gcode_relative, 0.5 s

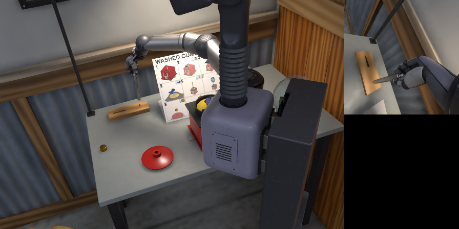R 659 -393 972, 0 0 -100, 96 -27 0, 9, tips 13 25 105, 21 46 105, 5 47 106, -8 36 47. Base. Camera -160 621 1715, 42 -67 -61, -88 -46 -11

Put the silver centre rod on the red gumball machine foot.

G91 G1 X-21.7 Y11.2 Z48.3 A0.2 B-0.2 C18.4 S0.0
